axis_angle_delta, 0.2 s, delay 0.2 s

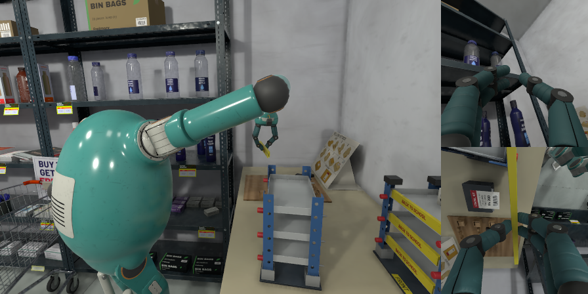R 426 -332 329, 7 13 -99, -66 75 6, 2, tips 0 -10 145, 12 9 146, -12 9 146. L 287 248 320, 50 -25 83, -5 -96 -26, 13, tips 0 15 145, 12 -15 146, -12 -15 146. Base. Camera -418 -836 539, 74 64 -21, 65 -76 -3

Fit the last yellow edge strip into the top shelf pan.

right position: 0.0 0.1 0.0; rotation: -0.84 -0.53 0.13 0.1; gripper: 0.0; thumb: 0.0 2.5 -1.4; index: 0.0 -2.1 -1.1; middle: 0.0 -2.1 -1.1
left position: -0.1 0.0 0.0; rotation: 0.13 0.99 0.00 0.1; thumb: 0.0 -0.1 0.0; index: 0.0 0.0 0.0; middle: 0.0 0.0 0.0
base: -6.7 -0.5 -11.5
